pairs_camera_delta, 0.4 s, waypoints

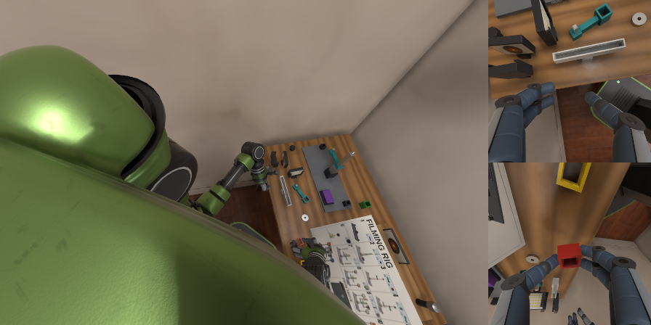R 251 363 808, -17 7 98, -91 38 -18, 26, tips 0 -22 144, 12 22 146, -12 22 146. L 121 88 901, 40 30 86, -7 95 -30, 46, tips 0 32 145, 12 -30 146, -12 -30 146. Base. Camera 962, 0 -44 -90

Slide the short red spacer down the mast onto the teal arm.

R: position x=+47 y=-88 z=-42 rotation rx=+0.1 ry=+0.0 rz=-0.1 grip=-15 thumb thumb_x=+0 thumb_y=+15 thumb_z=-6 index index_x=+0 index_y=-15 index_z=-5 middle middle_x=+0 middle_y=-14 middle_z=-5 | L: position x=-1 y=+0 z=+0 grip=-1 thumb thumb_x=+0 thumb_y=+0 thumb_z=+0 index index_x=+0 index_y=+0 index_z=+0 middle middle_x=+0 middle_y=+0 middle_z=+0 | base forward=+0 left=+0 turn_left=+0.0
